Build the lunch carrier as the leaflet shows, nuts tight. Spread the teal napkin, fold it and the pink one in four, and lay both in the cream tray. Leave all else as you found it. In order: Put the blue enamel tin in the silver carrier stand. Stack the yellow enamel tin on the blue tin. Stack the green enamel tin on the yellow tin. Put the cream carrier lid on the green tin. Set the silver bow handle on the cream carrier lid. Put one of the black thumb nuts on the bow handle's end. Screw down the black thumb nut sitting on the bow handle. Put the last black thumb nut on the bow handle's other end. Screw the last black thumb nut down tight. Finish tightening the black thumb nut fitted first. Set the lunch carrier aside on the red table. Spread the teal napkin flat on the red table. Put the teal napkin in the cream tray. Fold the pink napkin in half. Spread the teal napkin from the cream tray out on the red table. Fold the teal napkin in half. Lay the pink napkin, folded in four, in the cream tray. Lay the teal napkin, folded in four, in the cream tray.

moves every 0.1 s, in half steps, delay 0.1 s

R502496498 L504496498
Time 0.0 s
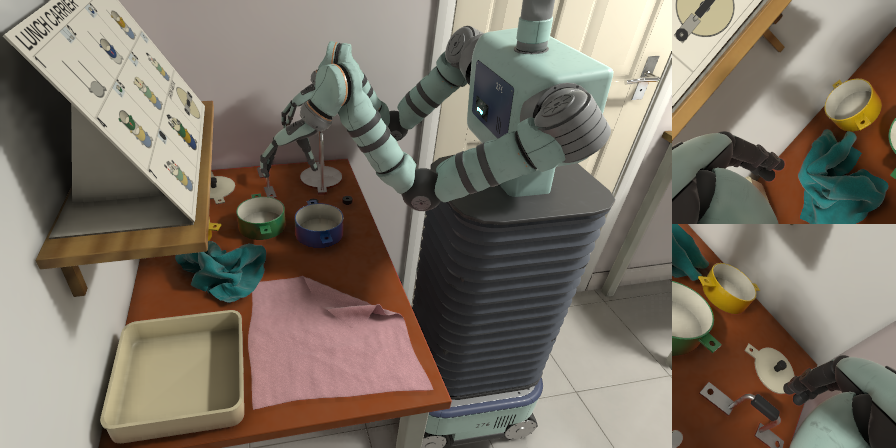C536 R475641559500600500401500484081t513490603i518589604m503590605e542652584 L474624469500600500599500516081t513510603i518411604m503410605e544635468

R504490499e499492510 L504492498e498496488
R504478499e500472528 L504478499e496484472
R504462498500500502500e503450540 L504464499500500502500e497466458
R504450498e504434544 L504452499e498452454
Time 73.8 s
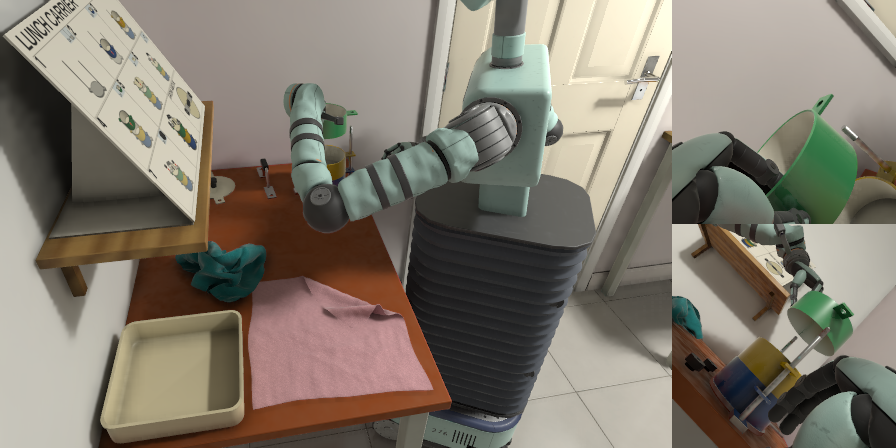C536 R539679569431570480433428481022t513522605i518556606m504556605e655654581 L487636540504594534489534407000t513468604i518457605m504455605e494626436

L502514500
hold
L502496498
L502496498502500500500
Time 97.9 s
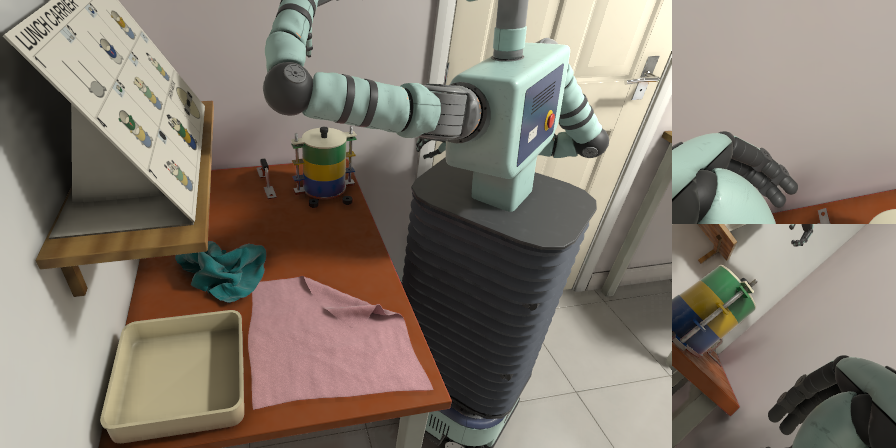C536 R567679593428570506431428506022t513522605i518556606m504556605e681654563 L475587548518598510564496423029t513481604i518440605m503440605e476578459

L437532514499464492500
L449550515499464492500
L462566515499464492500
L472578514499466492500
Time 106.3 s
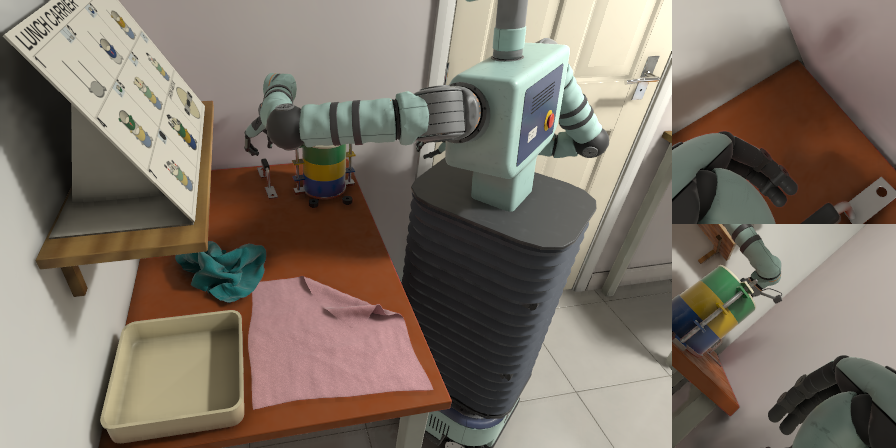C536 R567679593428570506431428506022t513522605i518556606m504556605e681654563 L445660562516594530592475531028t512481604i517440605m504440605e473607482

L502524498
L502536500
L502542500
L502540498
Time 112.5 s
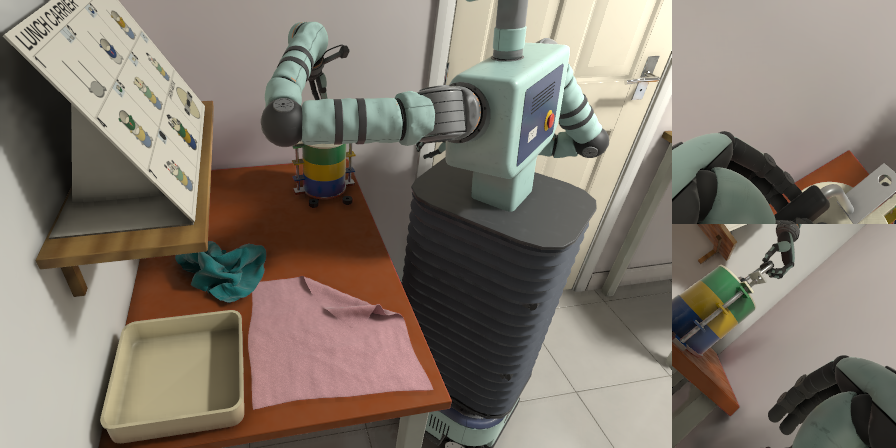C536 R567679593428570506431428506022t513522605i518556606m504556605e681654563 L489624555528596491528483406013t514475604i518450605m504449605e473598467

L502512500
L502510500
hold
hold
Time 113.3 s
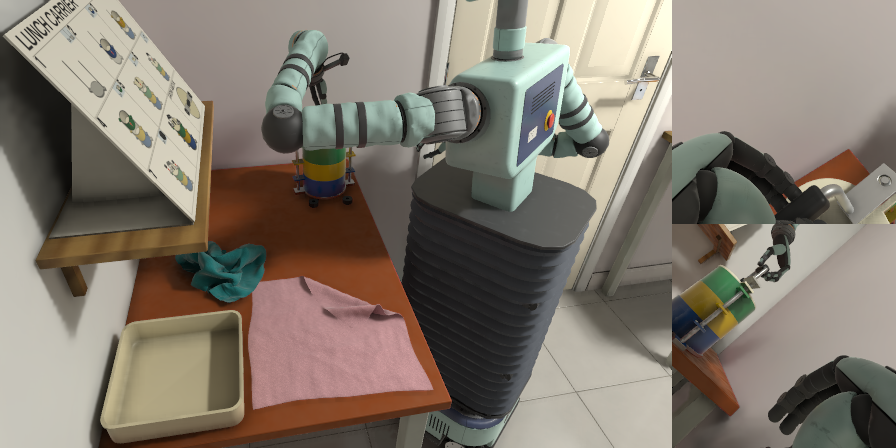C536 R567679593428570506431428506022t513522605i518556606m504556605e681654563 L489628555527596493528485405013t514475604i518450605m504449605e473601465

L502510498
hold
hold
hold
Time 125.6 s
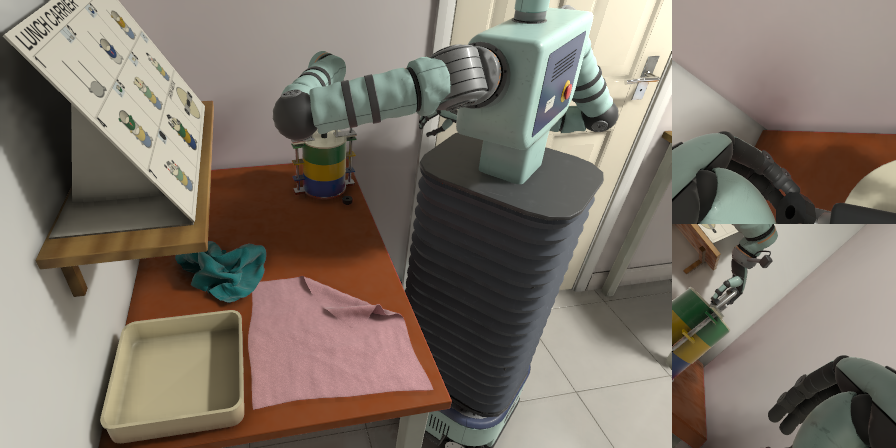C536 R567660593428570506431428506022t513522605i518556606m504556605e682636566 L471640549500600502593500463021t513478604i518444605m503444605e479593466

hold
hold
L502498498
L502502498500500502500
L502504498498500502500
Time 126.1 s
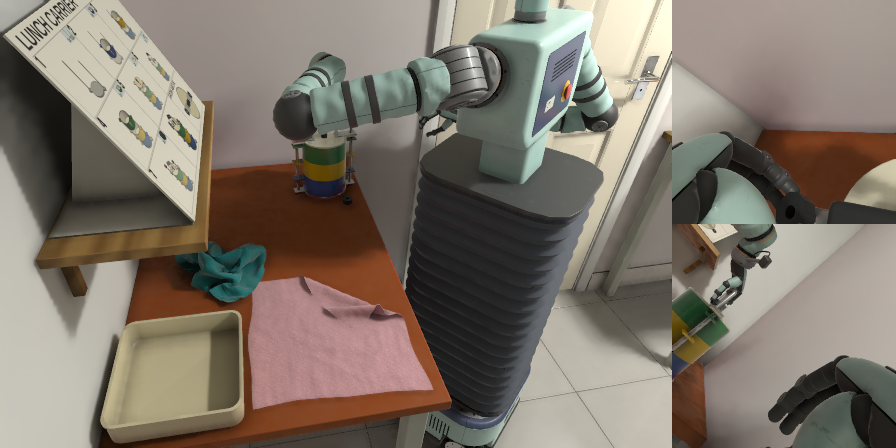C536 R567660593428570506431428506022t513522605i518556606m504556605e682636566 L471640549500600502593500463021t513478604i518444605m503444605e479594466

L502504500498502502500
L502502500500510502500
L502498498500520500500
L502496498500540500500
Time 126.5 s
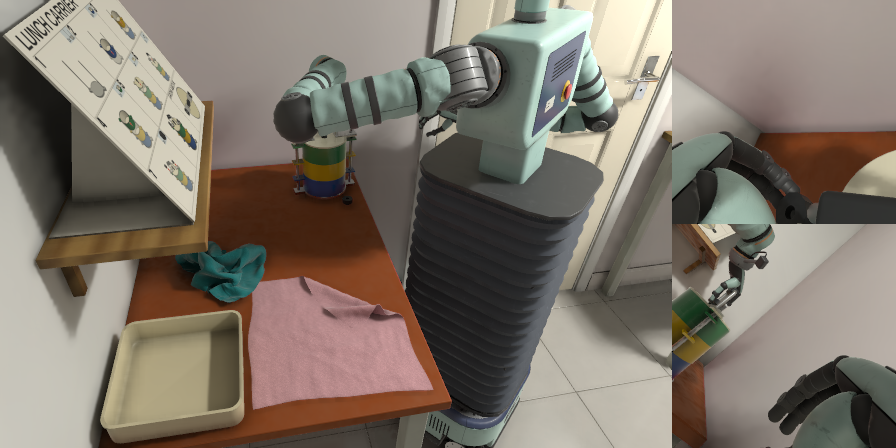C536 R567660593428570506431428506022t513522605i518556606m504556605e682636566 L471642549499600501591501458021t513478604i518444605m503444605e479595465

L502496498500558500500
L502496498500564500500
L502494498502566500500
L502494498502566500500
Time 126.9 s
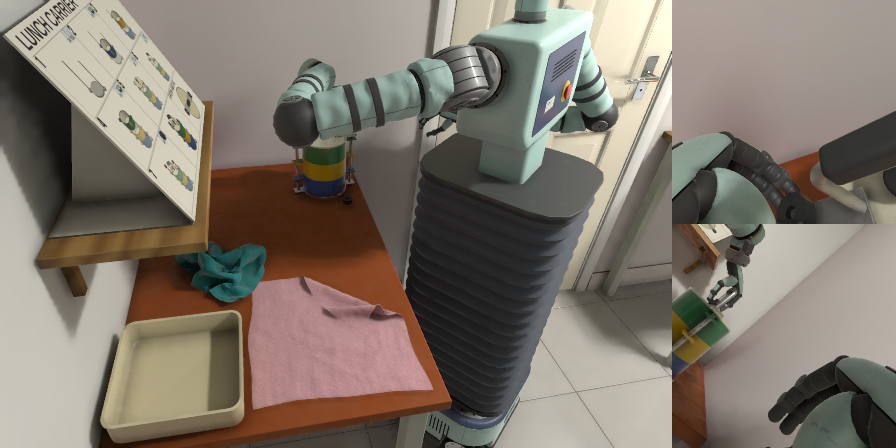C536 R567659593428570506431428506022t513522605i518556606m504556605e682636566 L471642549500600501565501424021t513478604i518444605m503444605e480593458

L502494498500564500500
L502494500500552500500
L502494500502536500500
L502494500502520500500
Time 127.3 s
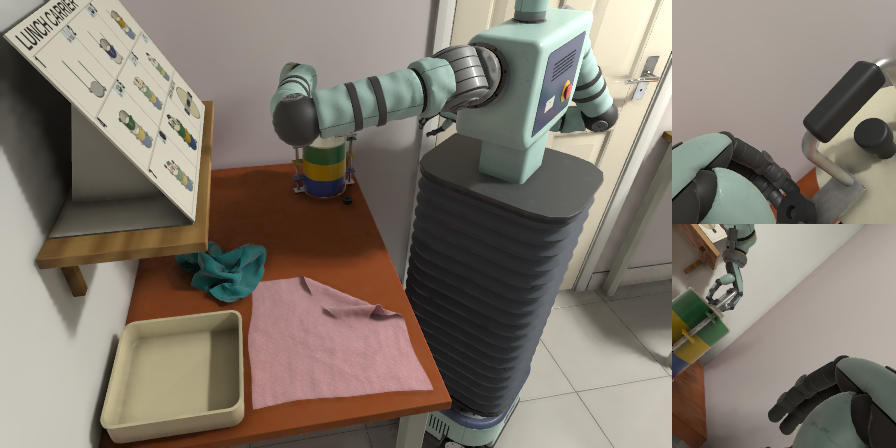C536 R567660593428570506431428506022t513522605i518556606m504556605e682636566 L471642549500600501528501404021t514478604i518444605m503444605e480590453

hold
hold
hold
L502496500490496497500t500492498i500506498m500502499
L502498502479492497500t500499500i500500501m500501500
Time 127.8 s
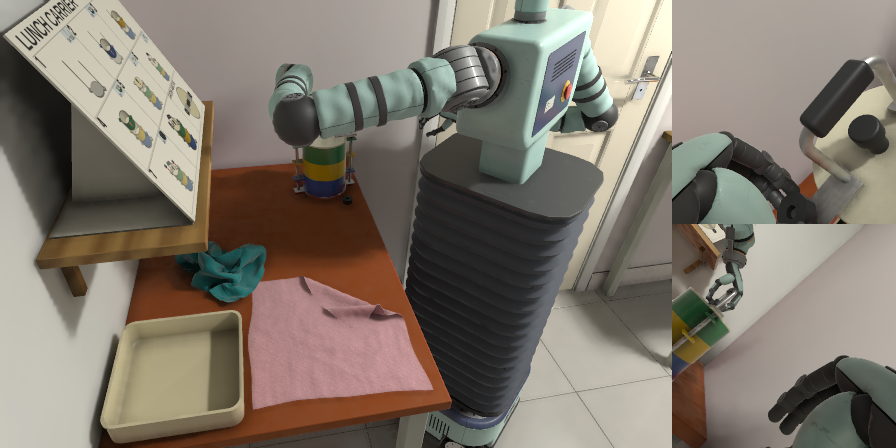C536 R567660593428570506431428506022t513522605i518556606m504556605e682636566 L471642549500600502523502403021t514478604i518444605m503444605e480590453

L500500502479484497500t500501500i500499500m500499500
L500498502481474494500t500502500i500498500m500498500
L500498500481456492500t500502500i500498499m500497500
L500498500483438492500t500502500i500497500m500497500
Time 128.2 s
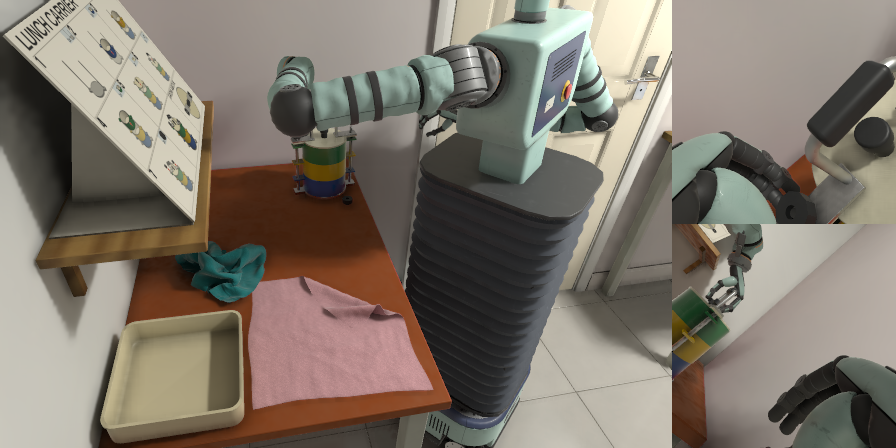C536 R567660593428570506431428506022t513522605i518556606m504556605e682636566 L471642549505599488534487407025t514480605i518443606m503443605e478588459

L500496500489424493500t501503500i500497500m500497500
L500496498496414499500t500502500m500497500
L500496498500410500500t500501500
L500496498502410500500t499500500
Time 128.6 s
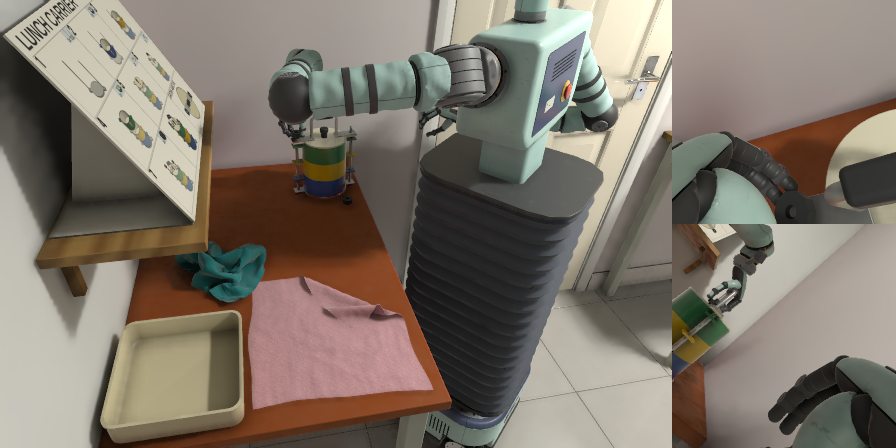C536 R567660593428570506431428506022t513522605i518556606m504556605e682636566 L471642549518597485577477440031t514483605i518439606m503440605e477585467

L502496498500410500500e498476545
L501496496500412502500
L500496498500428502500
L502498498500448500500
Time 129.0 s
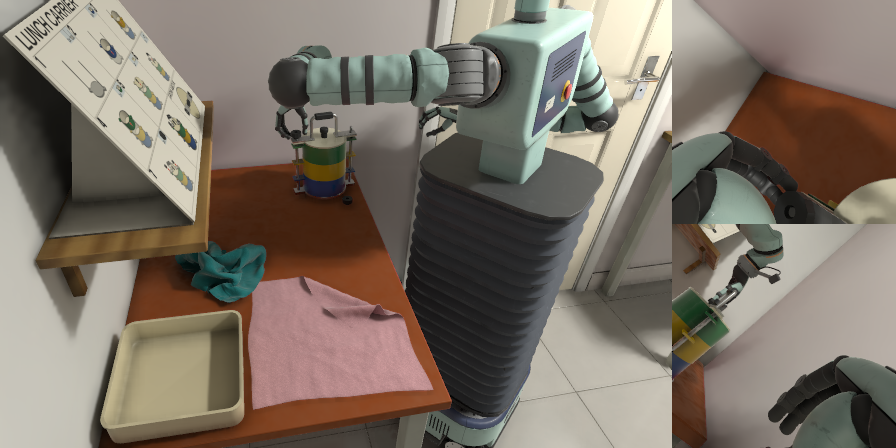C536 R567660593428570506431428506022t513522605i518556606m504556605e682636566 L470642549523597500597477501032t513483605i518439606m503439605e477580475

L502496498500472500500
hold
hold
hold
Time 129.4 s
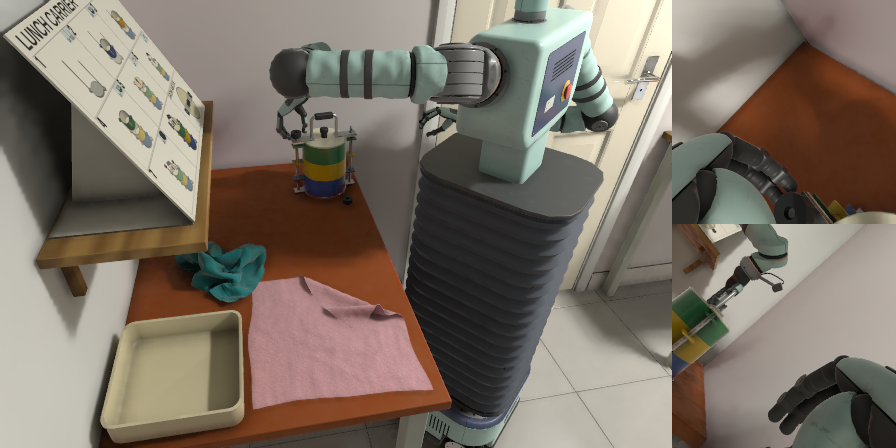C536 R567659593428570506431428506022t513522605i518556606m504556605e683635566 L470642549522597506594478525032t513483605i518439606m503439605e477578479

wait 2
L502498498500502500500t500494500i500506500m500505500
L502498498500506500500
L502498500500512500500i500506500m500505500
L502498500500518500500t500499500i499502500m500501500
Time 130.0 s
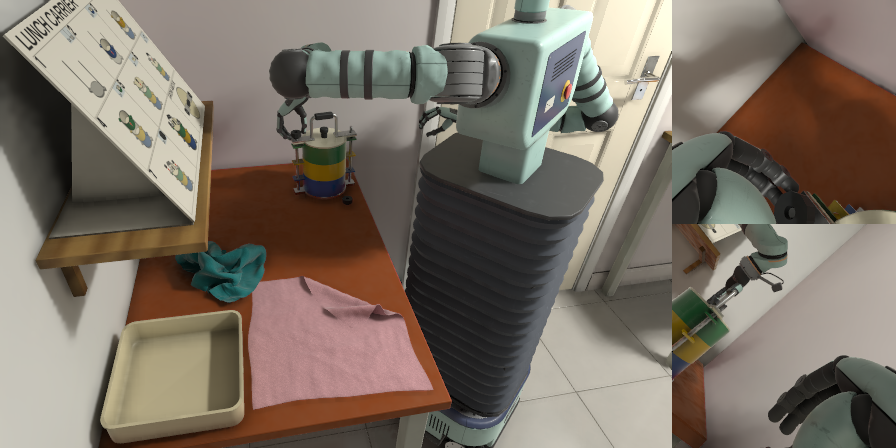C536 R567659593428570506431428506022t513522605i518556606m504556605e683635566 L470642549522597505595478523026t513480605i518442606m503441605e477578479

L504498499500530500500t500493498i499505498m500502499
L504498499500544500500t500487496i499509497m500504498
L502498500500558500500t500483495i500512496m501506498
L502496500502572500500
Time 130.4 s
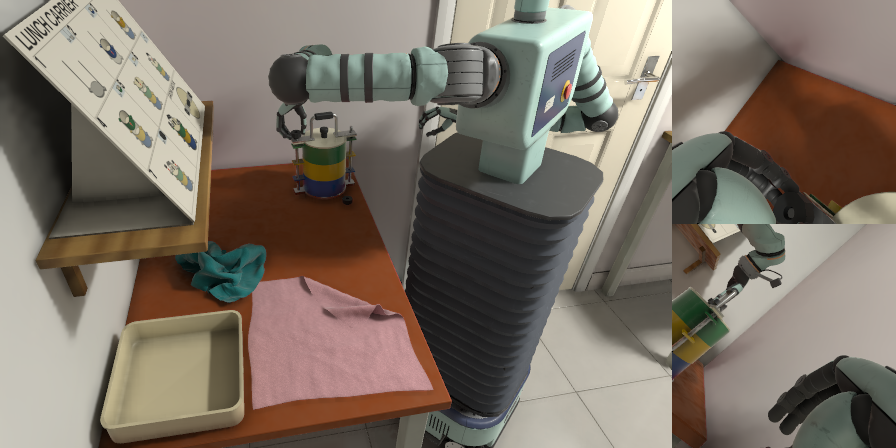C536 R567660593428570506431428506022t513522605i518556606m504556605e683635566 L471642549522597500597478501022t514478604i518443605m503442605e477580476

L504496499502578500500
L504496499500578500500
L502496500500578500500
L502496500500580500500
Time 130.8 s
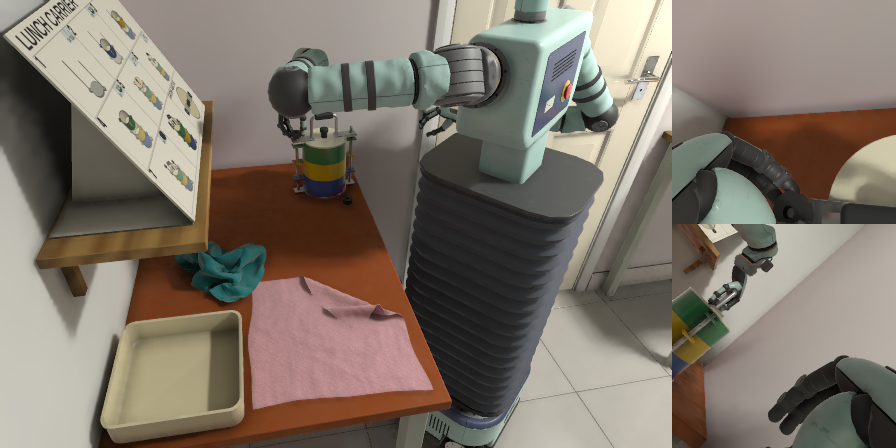C536 R567659593428570506431428506022t513522605i518556606m504556605e683635566 L471642549519597488583477449021t514477604i519444605m504443605e477584468

L504496498500580500500
L504498498500578498500
L502498498500578498500
L502496498500576498500
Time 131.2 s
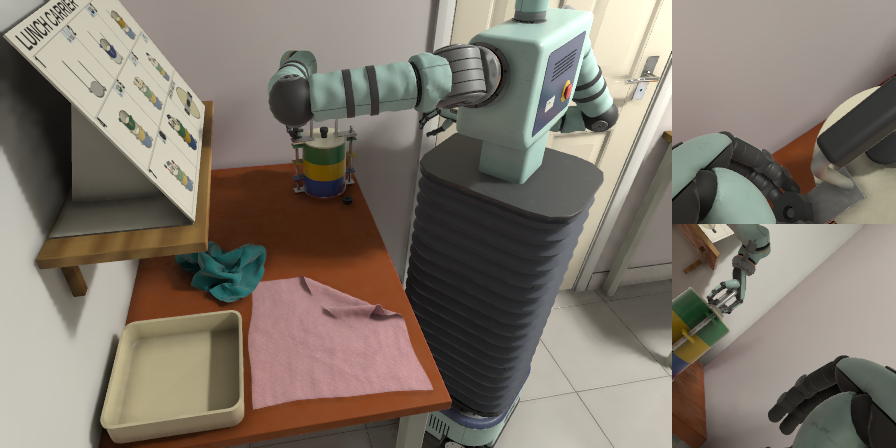C536 R567660593428570506431428506022t513522605i518556606m504556605e682636566 L471642549509597479539477411021t514477604i519444605m504443605e478586464

L502496498500562500500
L502496498500544500500
L500496498500524498500
hold
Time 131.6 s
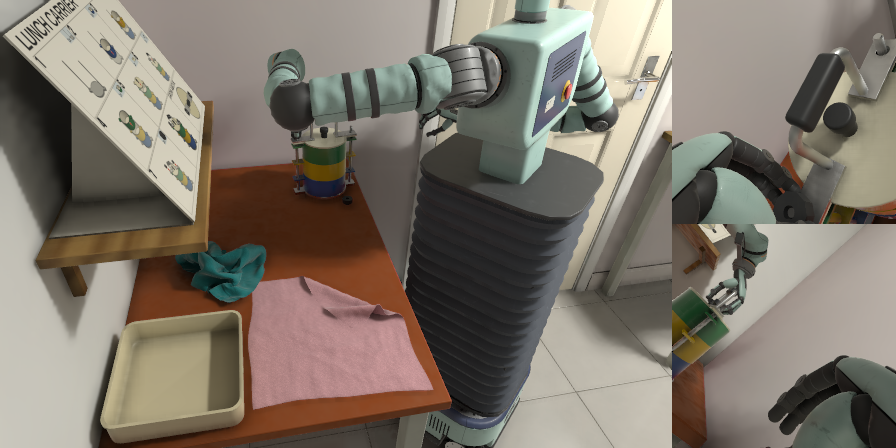C536 R567660593428570506431428506022t513522605i518556606m504556605e682636566 L471642549498597477495477403021t514477604i519444605m504443605e478588464

hold
L500496498500496500500t499489497i499508498m500504499
L500496498500492500500t499496499i500503499m500501499
L500496498500484500500t500501500i500499500m500499500
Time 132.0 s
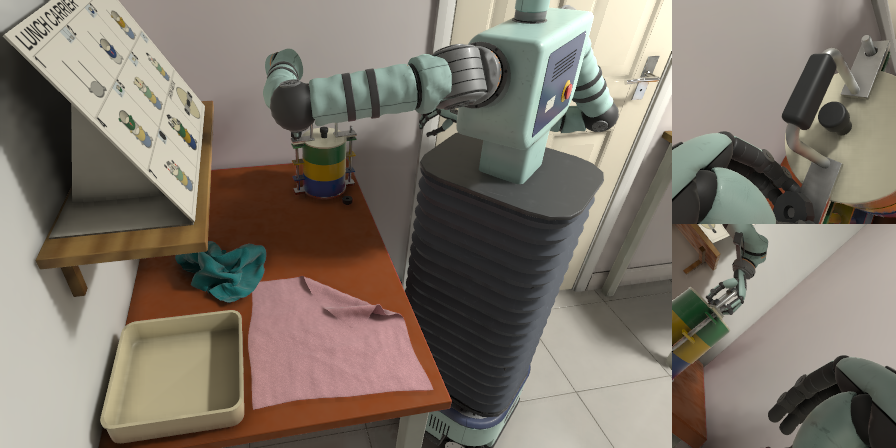C536 R567660593428570506431428506022t513522605i518556606m504556605e682636566 L471642549498597478492478403021t514477604i519444605m504443605e478588464

L500496500500474500500t500501500i500499500m500499500
L500498500500456500500t500502500i500498500m500498500
L500498498498438500500t500502500i500498500m500498500
L498496498500424500500t501502500i500497500m500497500
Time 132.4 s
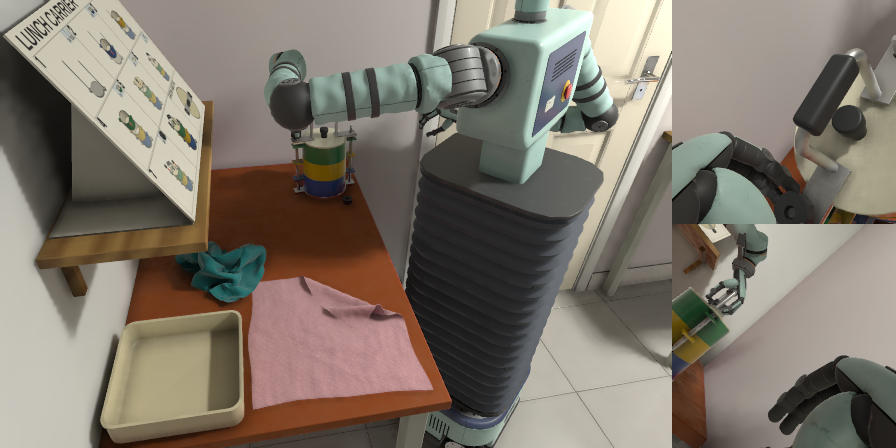C536 R567660593428570506431428506022t513522605i518556606m504556605e682636566 L471642549503597478512478403025t514479605i519442605m504441605e478587463

L500496498500414500500m500498500
L500496500500410500500i500499500m500499500
L500496500500410502500t499501500i499500500
L500496498500412502500
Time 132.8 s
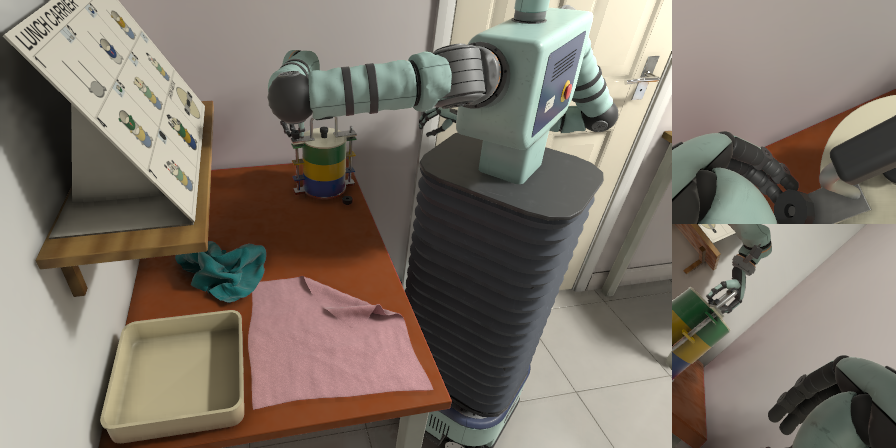C536 R567660593428570506431428506022t513522605i518556606m504556605e682636566 L471642549516597483566477429030t515481605i519439605m504439605e477584465

L500496498500412500500t498501500i499500500
L500496498500410500500
L502496498500412500500
L502496498500428500500
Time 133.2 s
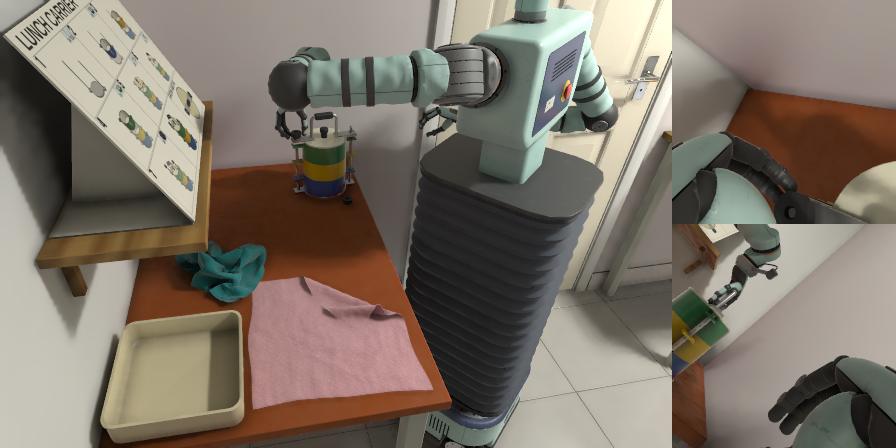C536 R567660593428570506431428506022t513522605i518556606m504556605e682636566 L470642549522597496596477486030t513482605i518440605m504439605e477581473

L502496498500450502500
L502496498500474502500i500499500
L502498498500492500500
hold
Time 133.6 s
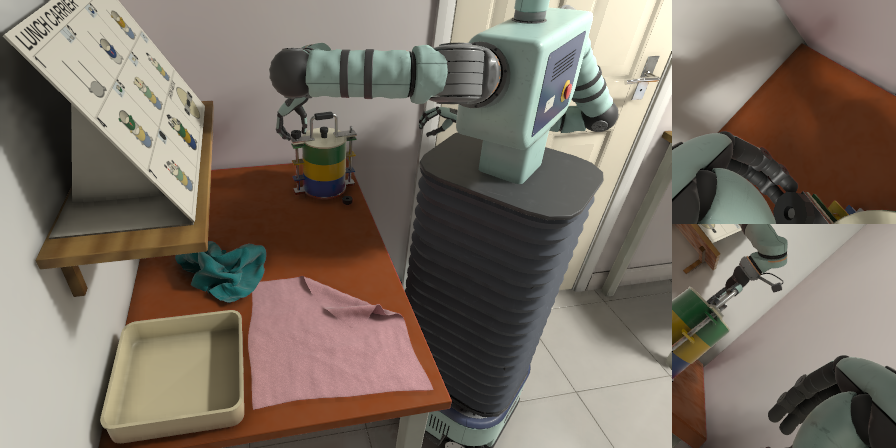C536 R567660593428570506431428506022t513522605i518556606m504556605e683635566 L470642549521598505595478524031t513482605i518439605m504439605e477578480

hold
L502496498500502500500t500497500i500502500m500503500
L502496498500506500500t500495500i500504500m500505500
L502496500502512500500i500504500
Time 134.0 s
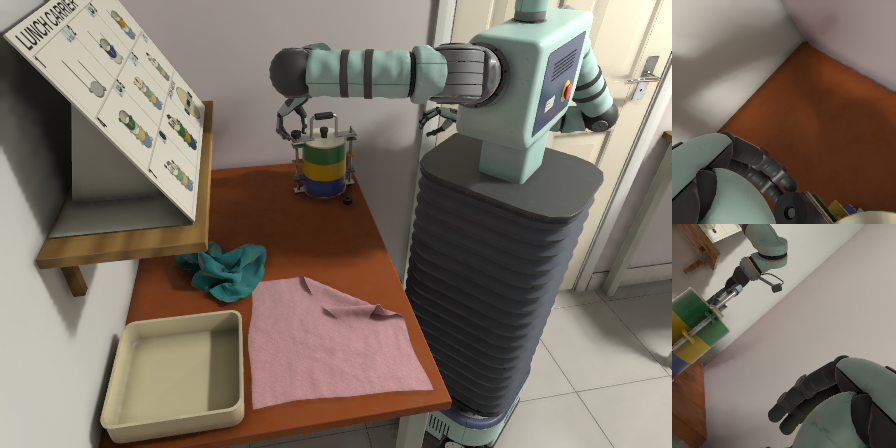C536 R567659593428570506431428506022t513522605i518556606m504556605e683635566 L470642549522598505594478524030t513482605i518439605m504439605e477578480

L502498500502518500500t500498500i500504500m500505500
L502498500500530500500i499500500m500501500
L502498500500542500500t500493498i499504499m500502499
L502498500500558500500t500486496i499508498m500504498
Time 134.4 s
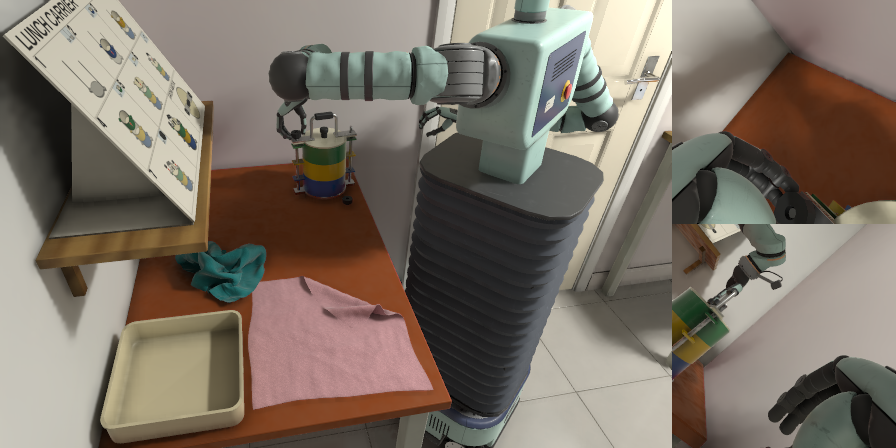C536 R567659593428570506431428506022t513522605i518556606m504556605e682635566 L470642549522597502597478510025t513479605i518442605m503442606e477579477

L504498499500572500500t500488497i500507499
L504498499500578500500t499488497i500507499
L502498498500580500500t499487497i500508498m500505499
L502498498500580500500t499486496i500509497m501506498
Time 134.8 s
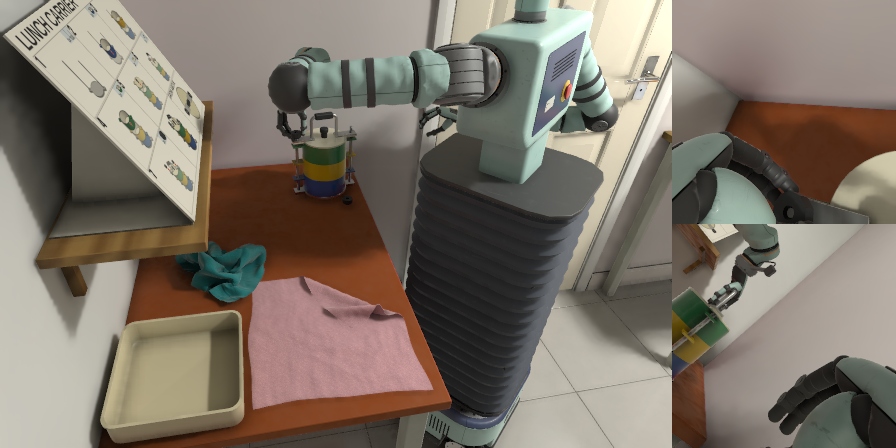C536 R567659593428570506431428506022t513522605i518556606m504556605e682635566 L471642549520597491590478462022t514477604i518443605m503443605e477582470

L502498498502578500500
L502498498502578498500
L502496498500578498500
L502498498500578500500
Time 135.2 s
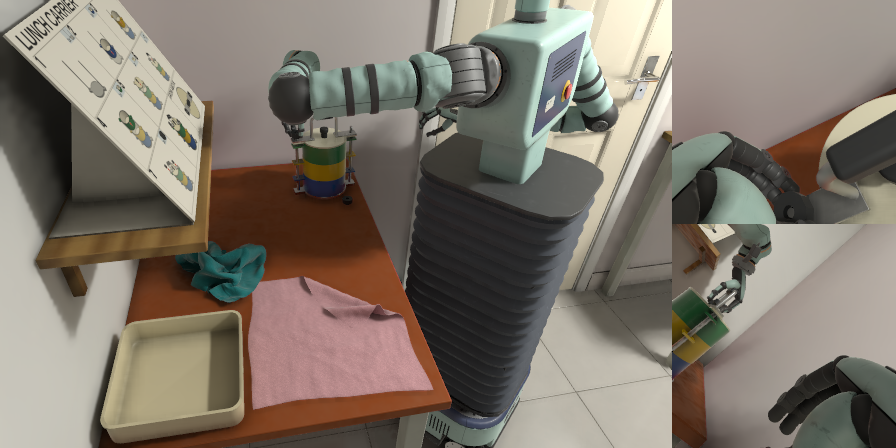C536 R567660593428570506431428506022t513522605i518556606m504556605e682636566 L471642549512597481552478418021t515477604i518444605m504443605e477585464

L502498498500576500500
L502496498500562500500
L502496498500546500500t497486496i499508498m500505499
L500496498500524500500
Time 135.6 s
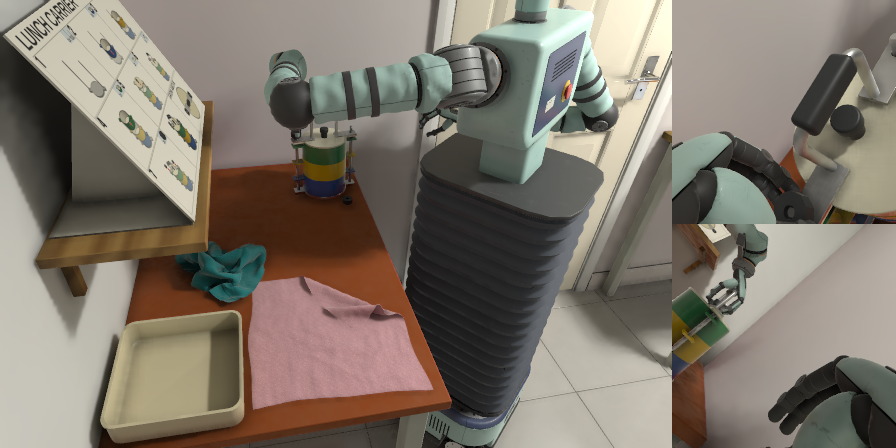C536 R567660593428570506431428506022t513522605i518556606m504556605e682636566 L471642549501597478506477403021t515477604i518444605m504443605e478587464

hold
hold
L500498498500498498500t498489497i500506499m500504499
L500498498500492498500t499496499i500502499m500501499
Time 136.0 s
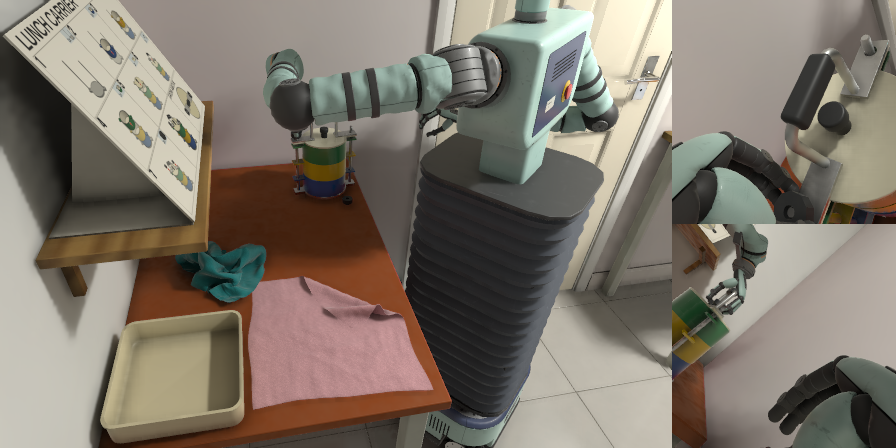C536 R568659593428570506431428506022t513522605i518556606m504556605e682636566 L471642549497598478491478403021t514477604i518443605m504443605e478588464

L498498498498484500500t500501500i500499500m500499500
L498498500498474500500t500502500i500499500m500499500
L498496500500454500500t500502500i500498500m500498500
L500496498500436500500t500502500i500498500m500498500
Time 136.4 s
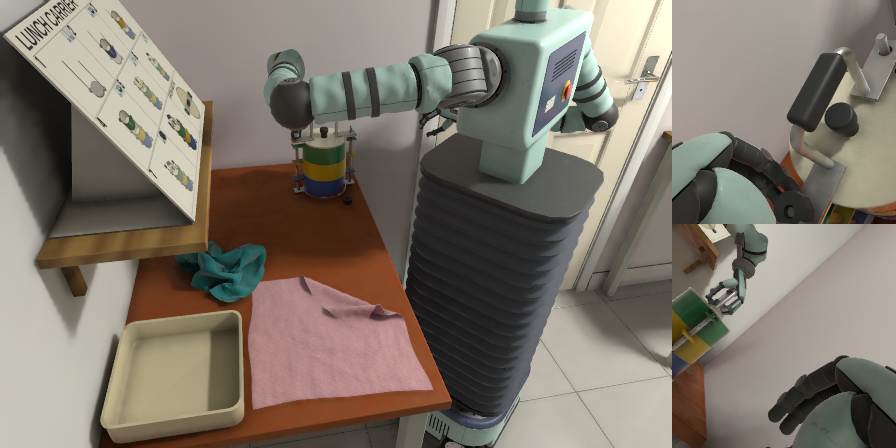C536 R567660593428570506431428506022t513522605i518556606m504556605e682636566 L471642549500597477502477403025t514479605i518442605m503441605e478587464

L500498498500424500500t500502500i500498500m500497500
L500496498500416500500i499498500m500499500
L500496498500412500500i499500500m500499500
L500496500500410500500t500501500i500501500
